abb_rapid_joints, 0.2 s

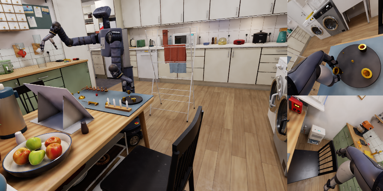R joints 85 19 -57 90 50 -103 55, 608 -60 1187, 0 0 -100, 100 0 0, 96, tips 15 -12 123, 21 106 124, 4 106 125, -13 107 122, -28 104 102. L joints 6 1 62 110 -44 -109 75, 153 569 825, 0 0 -100, 90 -43 0, 17, tips 15 -28 124, 25 -59 126, 6 -60 125, -10 -43 56, -22 -42 51. Torso joints 739. Base. Camera 719 1753 1270, -48 -80 -35, -84 53 -7
T_ROB_R: MoveAbsJ [85.1,18.7,-56.9,90.2,49.5,-103.3,54.7], vmax, fine, tool0;
T_ROB_R: g_MoveTo 96.0;
T_ROB_R: Set_thumb [14.9,-12.1,123.1];
T_ROB_R: Set_index [21.1,105.6,124.2];
T_ROB_R: Set_middle [3.9,106.3,125.3];
T_ROB_R: Set_ring [-12.5,106.7,121.6];
T_ROB_R: Set_little [-28.2,104.4,102.2];
T_ROB_L: MoveAbsJ [5.6,1.1,62.1,110.5,-44.5,-109.1,75.5], vmax, fine, tool0;
T_ROB_L: g_MoveTo 17.2;
T_ROB_L: Set_thumb [14.9,-27.8,124.2];
T_ROB_L: Set_index [24.7,-59.4,125.7];
T_ROB_L: Set_middle [5.6,-60.4,125.0];
T_ROB_L: Set_ring [-10.4,-42.5,56.0];
T_ROB_L: Set_little [-22.0,-41.6,50.9];
Set_torso [738.8];
Set_base [0.0,0.0,0.0];

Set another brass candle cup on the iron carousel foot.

T_ROB_L: MoveAbsJ [5.0,0.0,62.6,110.2,-43.8,-106.9,77.0], vmax, fine, tool0;
T_ROB_L: g_MoveTo 2.4;
T_ROB_L: Set_thumb [17.0,-42.2,120.2];
T_ROB_L: Set_index [22.5,-49.7,122.2];
T_ROB_L: Set_middle [5.9,-55.5,123.0];
T_ROB_L: Set_ring [-10.1,-42.1,56.1];
T_ROB_L: Set_little [-21.6,-41.5,51.1];
